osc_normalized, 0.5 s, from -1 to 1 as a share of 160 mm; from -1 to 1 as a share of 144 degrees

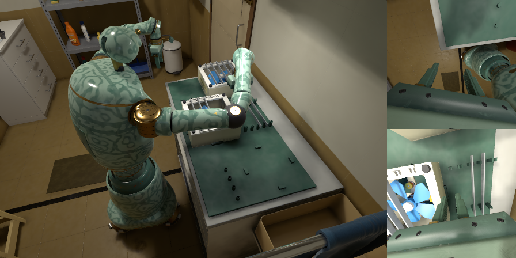R 579 -247 967, -1 1 -100, 94 -34 -1, 20. L 429 249 994, 0 0 -100, -69 -72 0, 60. Base. Camera -96 -816 1659, 39 56 -73, 80 -60 -4

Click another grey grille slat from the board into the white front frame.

[0.297, -0.304, -0.208, 0.001, 0.000, -0.016, 0.64, 0.000, 0.000, 0.000, 0.000, 0.000, 0.000, -0.10, 0.000, 0.000, 0.000]
